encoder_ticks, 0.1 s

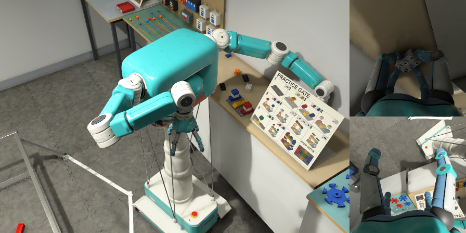R joints 86 75 -50 111 -68 110 142, 384 -295 408, -1 0 -100, -15 99 0, 126, tips 0 -73 123, 72 0 123, 0 72 123, -72 0 123. L joints 50 59 -62 52 -94 70 -85, 508 525 19, 0 -1 -100, 6 -100 1, 44, tips 0 29 123, 19 0 124, 0 -29 123, -22 0 123. Torso joints 503. Base. Camera 1064 -937 1375, -56 49 -67, 69 72 -5
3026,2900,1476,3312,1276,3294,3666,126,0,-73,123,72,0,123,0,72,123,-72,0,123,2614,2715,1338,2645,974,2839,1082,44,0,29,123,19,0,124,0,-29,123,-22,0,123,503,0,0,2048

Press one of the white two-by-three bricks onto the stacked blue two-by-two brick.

3026,2901,1476,3312,1276,3294,3666,126,0,-73,123,72,0,123,0,72,123,-72,0,123,2615,2715,1338,2644,974,2840,1082,27,0,10,115,-6,0,108,0,-3,111,4,0,109,503,0,0,2048
